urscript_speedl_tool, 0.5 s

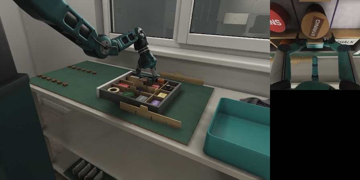R 88 351 900, 20 92 33, -49 -20 85, 59, tips 0 -36 153, 31 18 154, -36 21 152. Base. Camera 407, 0 43 90, 100 -1 0

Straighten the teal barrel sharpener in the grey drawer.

speedl(in_tool([0.006, -0.003, 0.001, -0.01, 0.00, -0.02]), a=5)
rq_move(179)
set_thumb([0.000, 0.000, 0.000])
set_index([0.000, 0.000, 0.000])
set_middle([0.000, 0.000, 0.000])
set_base([0.000, 0.000, 0.000])
